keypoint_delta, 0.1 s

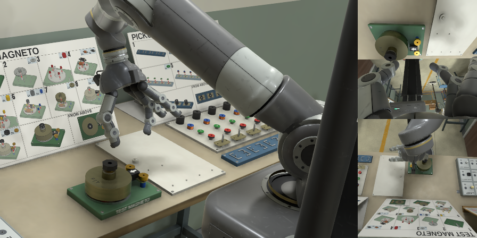R -42 631 1330, 32 92 -23, 72 -7 69, 78, tips 0 -59 176, 30 125 157, 0 42 178, -30 124 157. Camera 778, 5 40 91, 99 -11 0

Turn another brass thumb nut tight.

R500535519504495503488498460t500510500i500500500m500488500r500499501
